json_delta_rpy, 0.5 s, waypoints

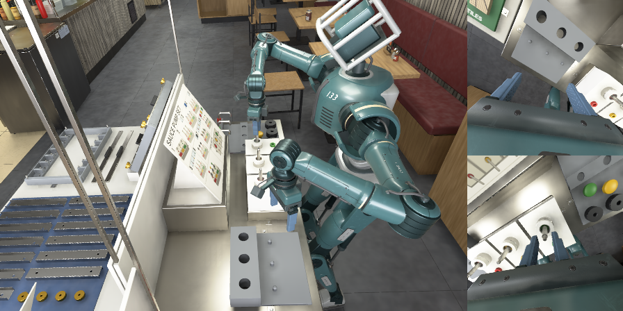R 367 -79 214, 0 0 -100, -29 -96 0, 27. L 323 411 251, 0 1 -100, 35 -94 -1, 90. Base. Camera 418 992 913, 4 -79 -61, -100 0 -6

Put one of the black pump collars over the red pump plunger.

{"right": {"position": {"x": -32.8, "y": -61.4, "z": 20.1}, "rotation": {"roll": -0.3, "pitch": -0.3, "yaw": -4.0}, "grip": 0.67}, "left": {"position": {"x": -0.2, "y": 0.0, "z": -0.1}, "rotation": {"roll": 0.1, "pitch": 0.0, "yaw": 0.1}}}
